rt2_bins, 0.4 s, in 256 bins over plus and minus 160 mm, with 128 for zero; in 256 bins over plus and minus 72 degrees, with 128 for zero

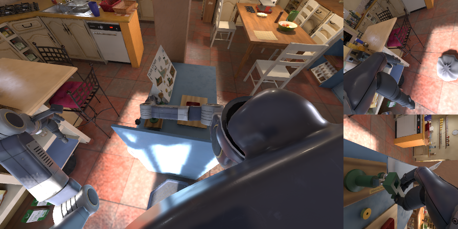R 563 -258 1012, 2 -60 -80, 100 2 1, 13, tips 15 34 124, 23 61 125, 7 61 125, -10 43 56, -22 42 51. L 545 190 1209, 0 0 -100, -100 0 0, 96, tips 15 12 123, 21 -106 124, 4 -106 125, -13 -107 122, -28 -104 102. Base. Head -36 56. Camera 93 -42 1662, 46 -33 -83, -58 -81 0

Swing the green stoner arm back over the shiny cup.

0 141 131 127 127 128 171 255 128 128 128 128 128 128 128 128 128 128 128 128 128 128 128 128 128 128 128 128 128 0 128 128 128 128 128 128 128 128 128 128 128 128 128 128 128 128 128 128 128 128
